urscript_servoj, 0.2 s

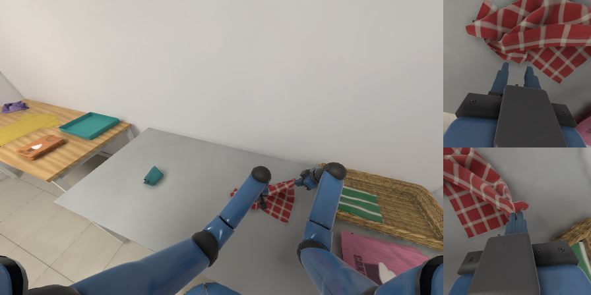R joints 30 23 97 22 -104 -73, 572 -407 932, 38 19 -90, 74 -65 17, 2. L joints -43 33 78 -3 -104 37, 501 -166 909, 13 -5 -99, -10 -99 4, 34. Torso joints 667. Base. Head 0 42. Camera 114 0 1600, 74 0 -67, 0 -100 0
servoj([0.5228, 0.3968, 1.6860, 0.3760, -1.8132, -1.2666]) # right
rq_move(250) # right
servoj([-0.7591, 0.5806, 1.3645, -0.0578, -1.8156, 0.6468]) # left
rq_move(162) # left
set_torso([0.667])
set_base([0.000, 0.000, 0.0000])
set_head([-0.0004, 0.7338])

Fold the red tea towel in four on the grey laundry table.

servoj([0.5484, 0.4051, 1.6579, 0.4353, -1.8113, -1.2933]) # right
rq_move(246) # right
servoj([-0.7594, 0.5810, 1.3635, -0.0579, -1.8152, 0.6471]) # left
set_head([-0.0004, 0.7358])
